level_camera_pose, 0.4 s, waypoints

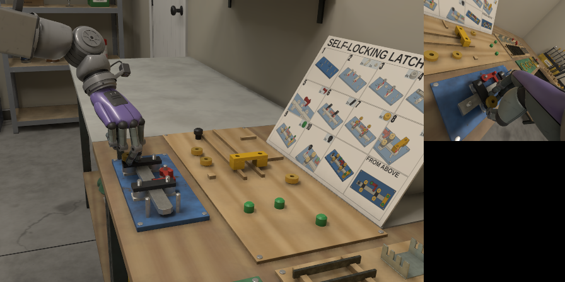R -158 332 792, 0 100 0, 74 0 -67, 20, tips 11 28 123, 24 64 123, 5 62 123, -8 31 78, -18 32 70. Base. Camera 376, 1 35 94, 100 -3 0
R461583448500600500574500433020t500500500i500500500m500500500r500500500l500500500 B500500500

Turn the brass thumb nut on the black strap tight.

R461583448500600500562500422004t501506499i499496500m500497499l500500501
